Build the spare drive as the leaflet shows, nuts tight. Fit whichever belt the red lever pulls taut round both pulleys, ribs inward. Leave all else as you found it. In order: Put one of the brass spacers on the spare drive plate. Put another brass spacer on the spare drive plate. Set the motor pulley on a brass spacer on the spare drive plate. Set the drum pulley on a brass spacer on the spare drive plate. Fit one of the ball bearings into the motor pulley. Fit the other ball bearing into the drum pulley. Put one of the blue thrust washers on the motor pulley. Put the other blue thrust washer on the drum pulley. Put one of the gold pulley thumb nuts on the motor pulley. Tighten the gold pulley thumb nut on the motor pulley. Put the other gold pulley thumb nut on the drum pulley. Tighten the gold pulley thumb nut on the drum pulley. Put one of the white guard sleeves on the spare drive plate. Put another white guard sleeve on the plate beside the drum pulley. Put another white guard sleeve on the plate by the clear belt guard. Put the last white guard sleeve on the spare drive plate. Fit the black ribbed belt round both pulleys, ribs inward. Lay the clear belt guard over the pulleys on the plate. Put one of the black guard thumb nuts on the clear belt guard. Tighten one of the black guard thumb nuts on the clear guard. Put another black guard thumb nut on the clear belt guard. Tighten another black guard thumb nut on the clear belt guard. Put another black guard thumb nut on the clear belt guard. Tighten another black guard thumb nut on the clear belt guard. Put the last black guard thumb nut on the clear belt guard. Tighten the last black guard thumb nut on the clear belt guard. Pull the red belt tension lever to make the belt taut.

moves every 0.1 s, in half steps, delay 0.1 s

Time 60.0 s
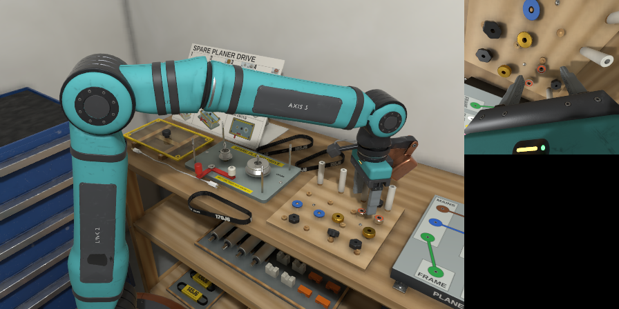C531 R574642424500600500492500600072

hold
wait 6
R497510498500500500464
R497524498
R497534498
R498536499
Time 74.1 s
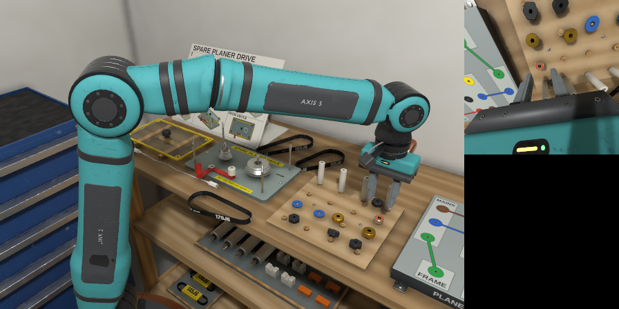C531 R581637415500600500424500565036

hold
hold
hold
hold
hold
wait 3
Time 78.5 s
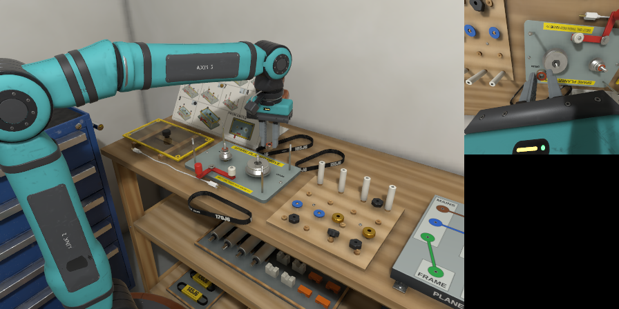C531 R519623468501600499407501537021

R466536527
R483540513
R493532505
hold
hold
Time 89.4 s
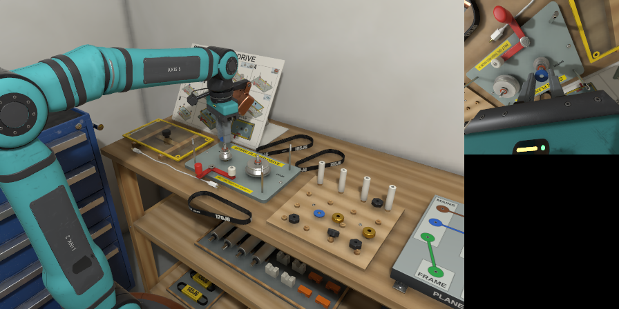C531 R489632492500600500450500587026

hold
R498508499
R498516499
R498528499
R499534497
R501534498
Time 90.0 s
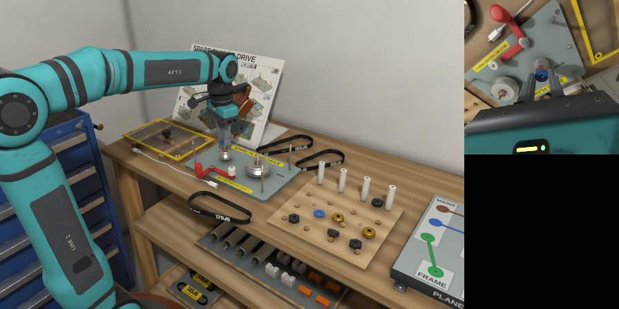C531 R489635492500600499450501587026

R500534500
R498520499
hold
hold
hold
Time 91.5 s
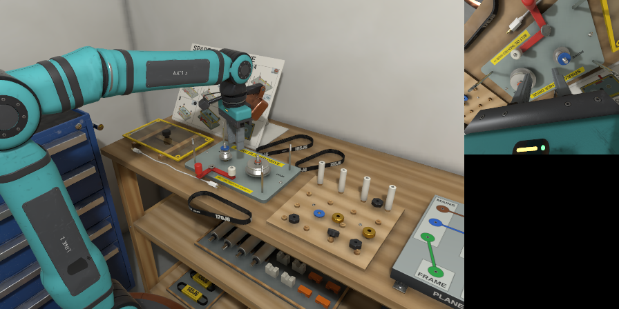C531 R500631480500600500453500588041

R612498361499510497500
R614498362499510497500
R615498361499510497500
R615498361498510499500
R613498360498510499500
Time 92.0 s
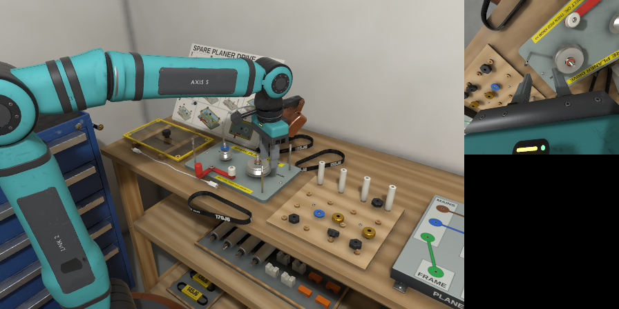C531 R522631454500600501459499591041

R612498361498510499500
R604498371498508499500
R595504384498508499500
R571526412
R548550437
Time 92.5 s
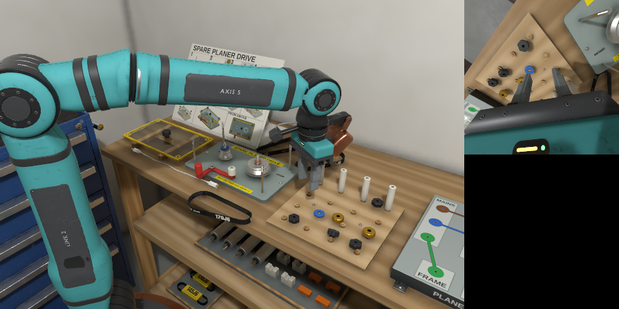C531 R544632428499600501465499594041

R524562466498502499500
R510560483
R501540494
R499522497
hold
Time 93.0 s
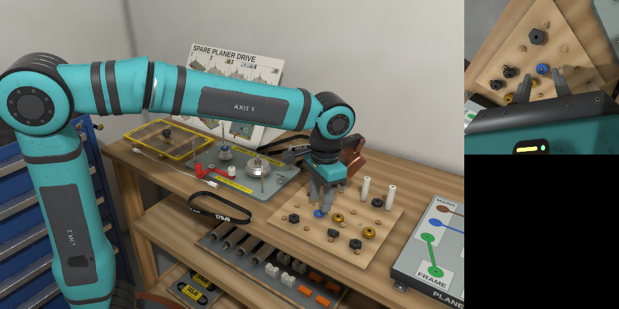C531 R547642423500600500466500594041

hold
hold
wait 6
R498510499
R497522501
R497534501
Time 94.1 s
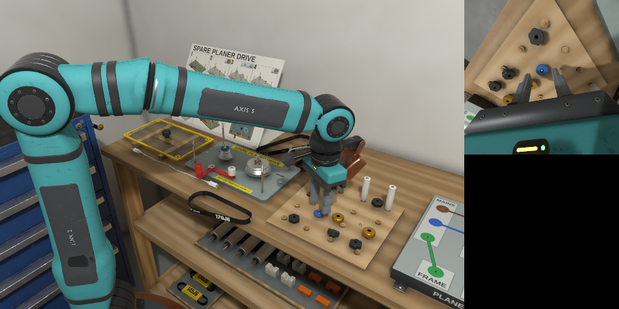C531 R547643423500600500466500594041

R497536501
R498526499
R498514499
hold
hold
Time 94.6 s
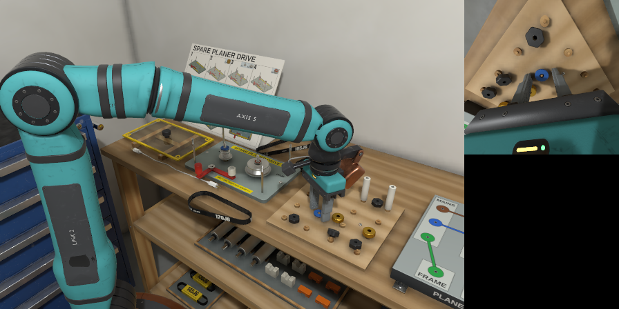C531 R548649424500600500466500594041

hold
R498498499499500497460
hold
hold
R497498501500500500500
hold
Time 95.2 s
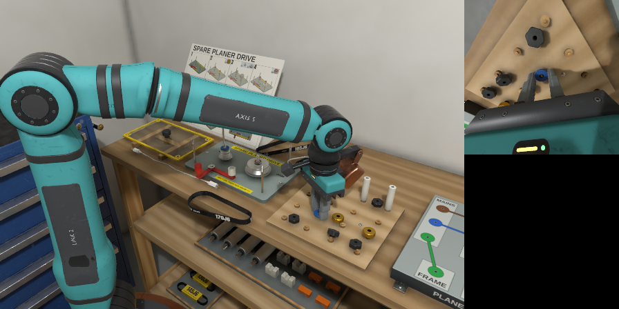C531 R547649424501600500466501594025

hold
hold
R498480499
R497460498
R494420503500498500500
R486390513500494500500
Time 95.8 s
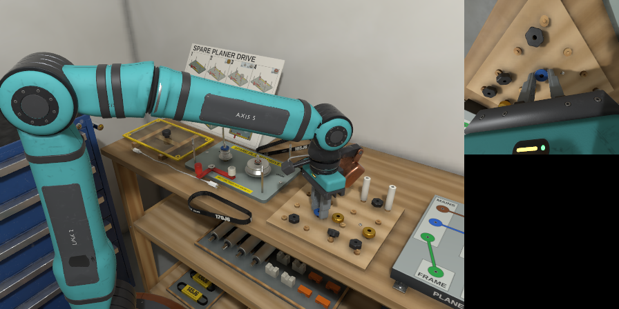C531 R547646424500600500466500594025

R471376539500480500500
R450386566500466500500
R433418593500452500500
R420452611500444500500
R412480620502438501500
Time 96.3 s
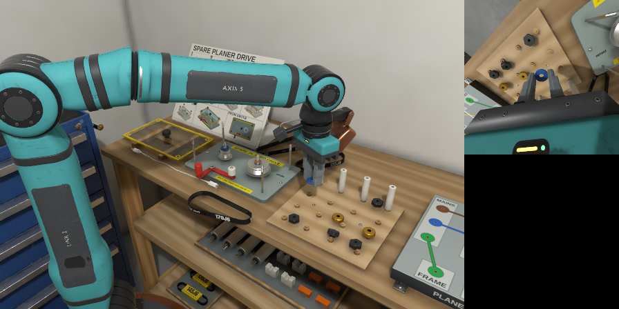C531 R542627432501600499453501588025

R410494624502436501500
R408500625502436501500
R409500626502436501500
R412500620502438501500
R421502609502444501500
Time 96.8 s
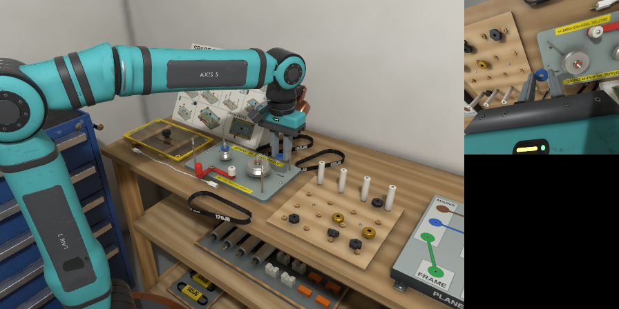C531 R523625458501600499418501558025

R437512586502456501500
R453522561502468501500
R473536535
R487542515
R495532504
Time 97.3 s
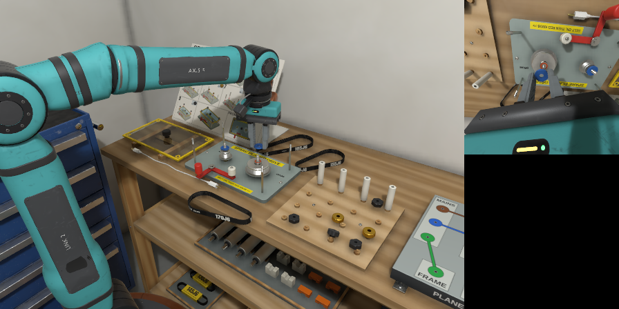C531 R513628472501600500406501535025

R497520501500498500500
hold
hold
R498498499
hold
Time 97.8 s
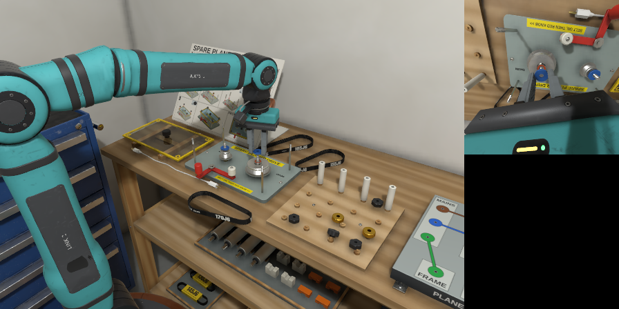C531 R513632473500600500406500534025

R498498499
R498506499
R498516499
R498528499
R498534499
R498534499
R498528499
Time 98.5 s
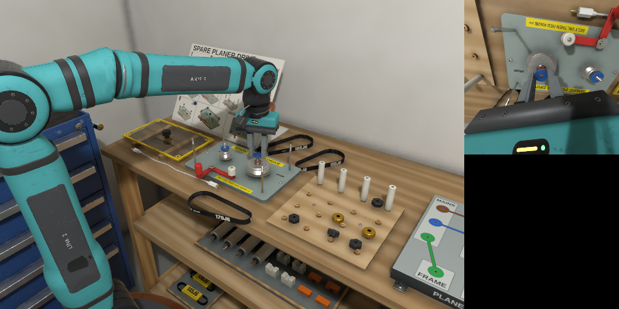C531 R513636473500600500406500534025

R498518499
hold
hold
hold
R498498499500502500517
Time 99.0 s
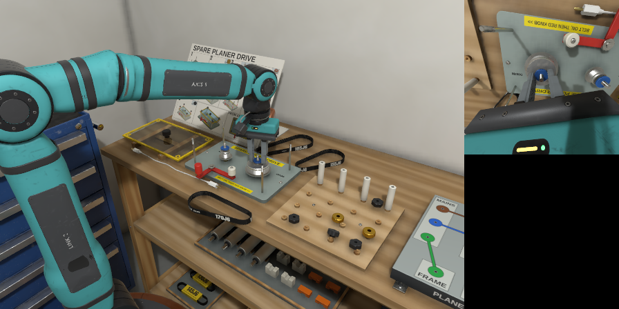C531 R513639473500600500406500534025

R498492499
R499472497
R502450492500500500500
R516446477500498500500
R533454454500496500500
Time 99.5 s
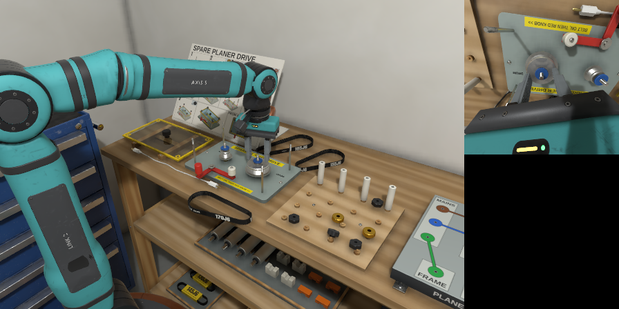C531 R513637472500600500406500535042

R559472425500492500500
R578484400500490500500
R593492383500488500500
R601496373498488499500
R604498368498488499500
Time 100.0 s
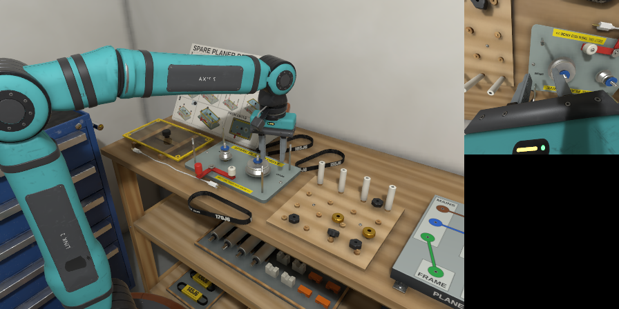C531 R524631459500600500405500530042

R605496366498488499500
R605496365498488499500
R604498368498488499500
R596498377498490499500
R582504393498490499500
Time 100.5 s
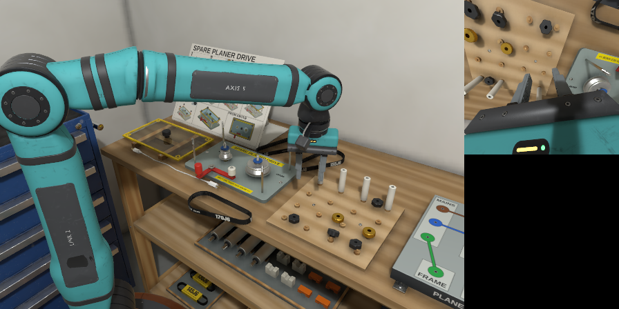C531 R547631431500600500402500522042

R561522422
R539542448
R520554473
R508552486
R501536494
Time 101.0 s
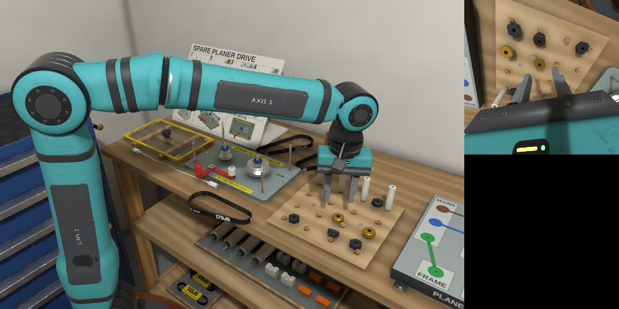C531 R557636419500600500402500518042

hold
hold
hold
hold
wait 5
R498514499501498498500
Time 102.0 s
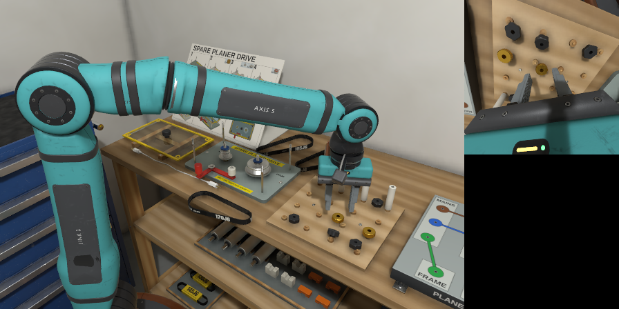C531 R557641418500600500402500518042

R498530499
R498542499
R497544501
R497530501
hold
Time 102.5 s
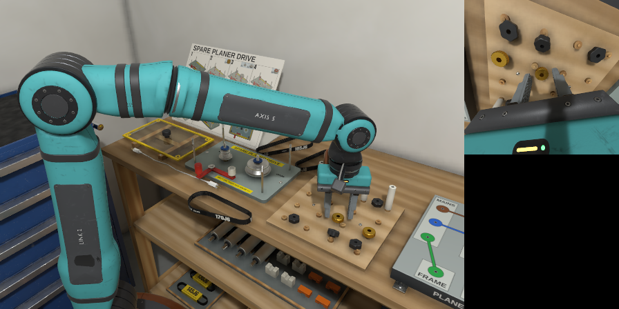C531 R558647418501600500402501517042

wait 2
R498498499
hold
R498498499500500500460
R498498499500500500460
R498498499500500500460
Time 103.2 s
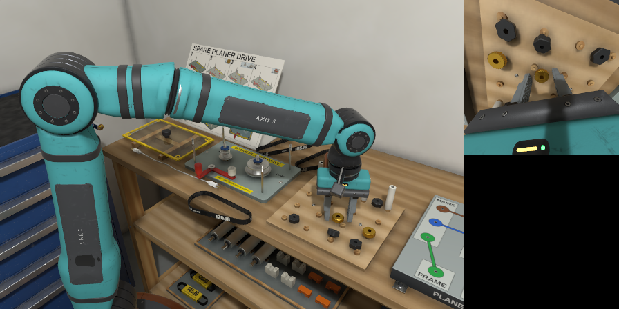C531 R558649418501600500402501517041

hold
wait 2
R498482499
R496460500
R495422501500498500500
R489388507500494500500
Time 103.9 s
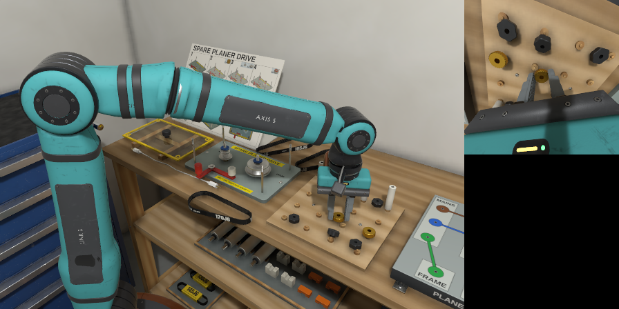C531 R558647418500600500402500517027

R474372524500478500500
R455378546500460500500
R434410566500440500500
R421444581500426500500
R413474591500418500500
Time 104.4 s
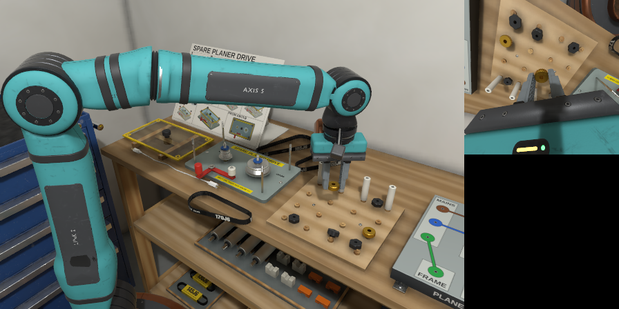C531 R551625426501600500400501496027

R410490596500414500500
R407496597500414500500
R407498597499412502500
R408498595499412502500
R408498595501412503500
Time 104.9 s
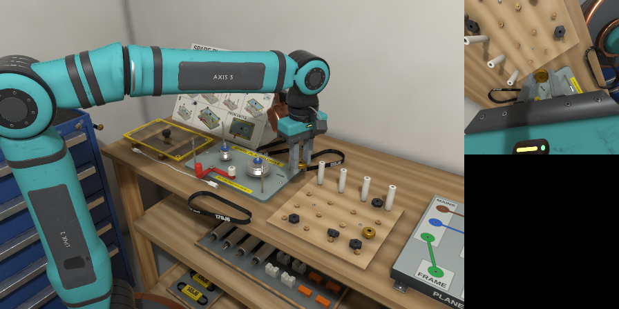C531 R536623442501600499415501447027

R408498595502412501500
R407500597502414501500
R407500597502414501500
R407500597500414500500
R407500597499412502500
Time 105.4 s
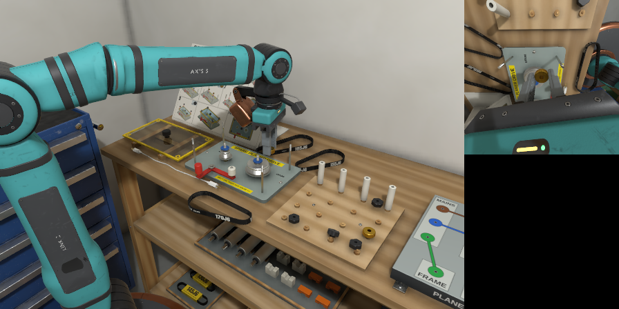C531 R516623463501600500464500407027

R409498598499412502500
R409498598501412503500
R410498596502414501500
R413498591502418501500
R420500583502424501500
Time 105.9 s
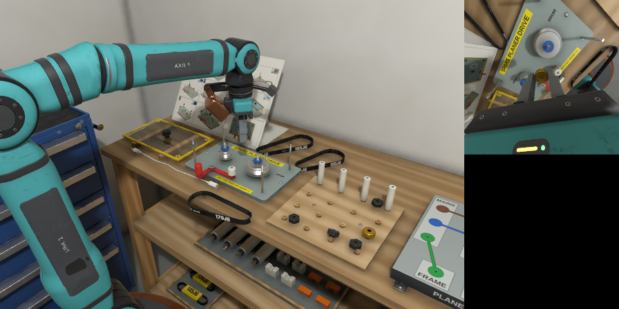C531 R501623480501600499517499401027

R437510565500440500500
R457522547500458500500
R476536525500476500500
R489542512
R496532502
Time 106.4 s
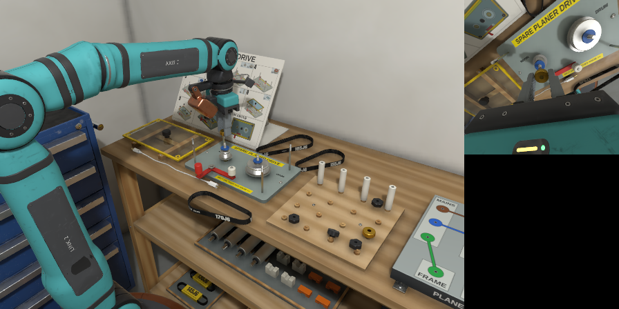C531 R489626492501600499553499415027

R498518499
hold
hold
hold
R498498499
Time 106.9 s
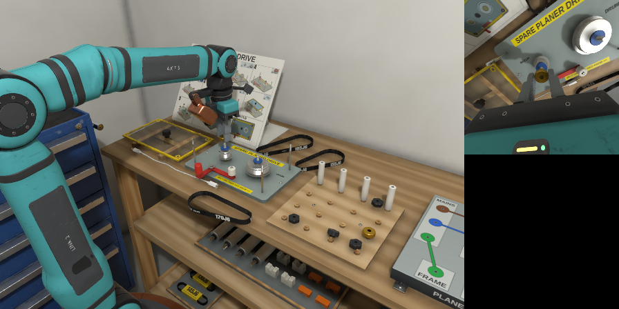C531 R489631493501600500554499416027

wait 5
R499506497
R499512497502500501500
R499516497
R499514497
R498508499
R498504499
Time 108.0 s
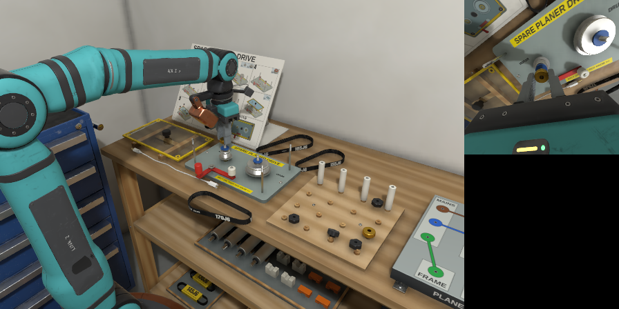C531 R489633492500600500554500416027

hold
hold
hold
R498506499
R498512499499508502500
R498514499499546502500
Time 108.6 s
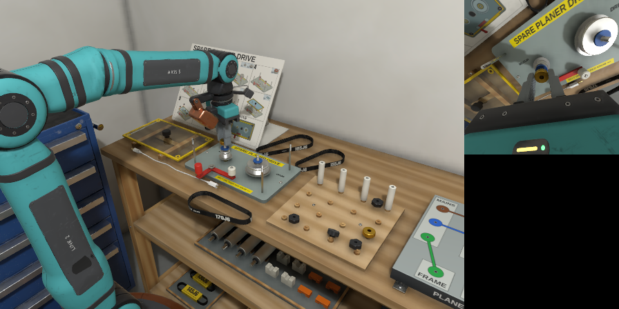C531 R489634492500600500554500416027

R498508499499590502500
R498504499500628500500
R498502499500646500500
R498502499500654500500
R498502499500656500500
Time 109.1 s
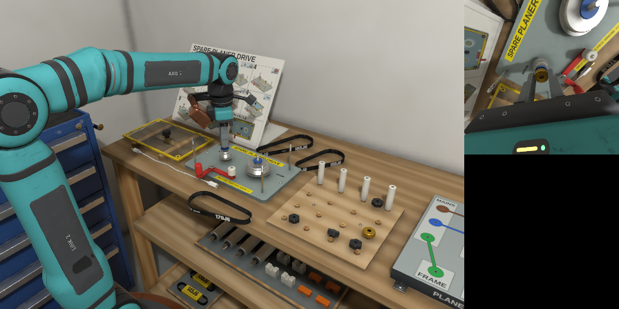C531 R489635492500600500492500400025

R498502499500656500500
R498502499500656500500
R498502499500654500500
R498502499501656498500
R498502499501656498500
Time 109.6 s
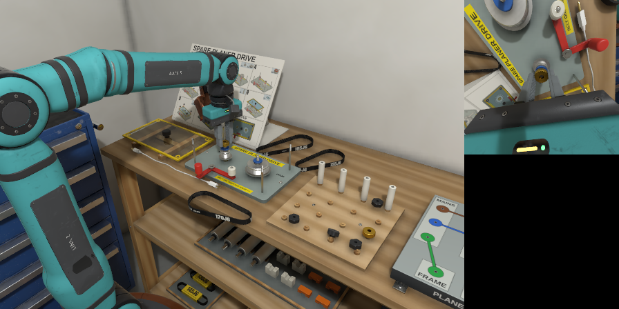C531 R489635492500600500415500447025

R498502499501656498500
R498502499500656500500
R498502499500654500500
R498502499500656500500
R498502499500656500500
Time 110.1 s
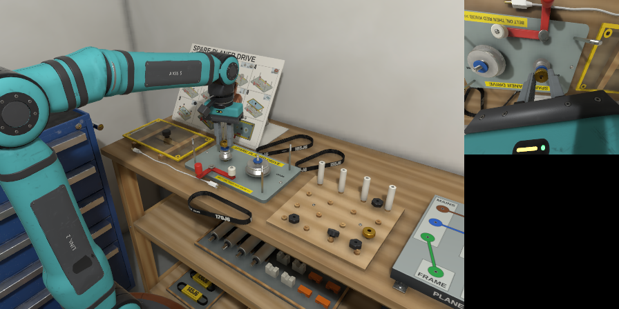C531 R489635492500600500411500546025

R498502499500656500500
R498502499500656500500
R498502499500656500500
R498502499500656500500
R498502499500654500500
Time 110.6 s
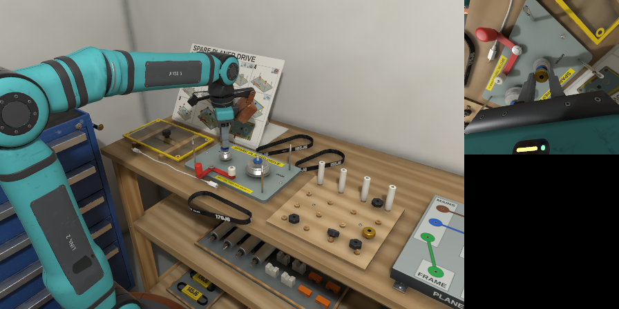C531 R489635492500600500494500600025

R498502499500654500500
R498502499500656500500
R498502499500656500500
R498502499500656500500
R498502499500656500500
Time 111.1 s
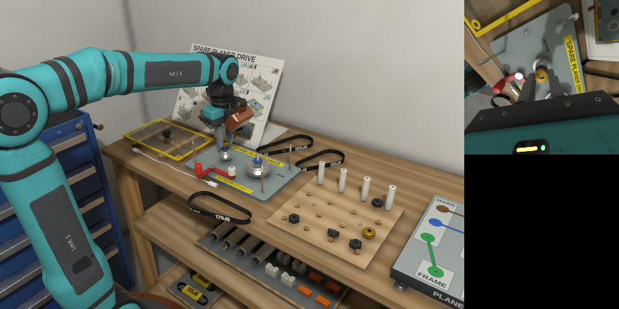C531 R489635492500600500588500547025

R498502499500654500500
R498502499500622500500
R498502499500578500500
hold
hold
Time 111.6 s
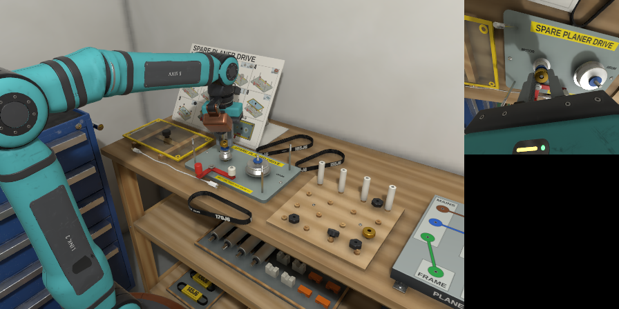C531 R489635492500600500594500467025

hold
hold
R498502499500496500514
R498502499500486500500
R498502499500448500500
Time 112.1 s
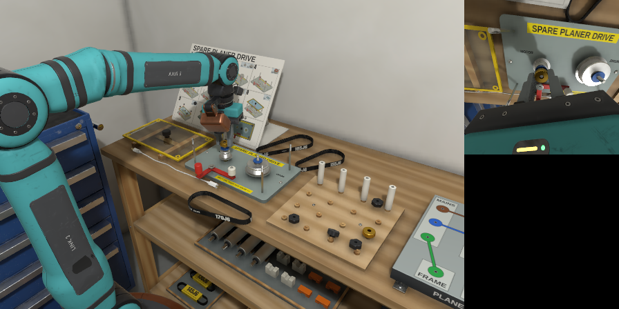C531 R489636492500600500594500465038

R498498499500406500500
R498496499500370500500
R498496499500354500500
R499498497500348500500
R499498497500348500500
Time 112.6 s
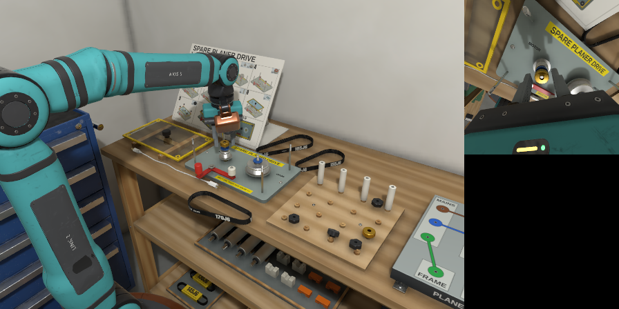C531 R489636492500600500595500532039

R499498497500346500500
R498498499501346498500
R498498499501346498500
R498498499500348500500
R498496499500348500500
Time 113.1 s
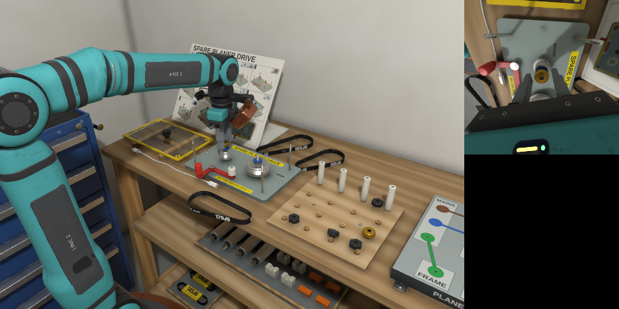C531 R489636492500600500521500598039

R498498499500348500500
R498498499500346500500
R499498497500346500500
R498498499500346500500
R498498499500346500500
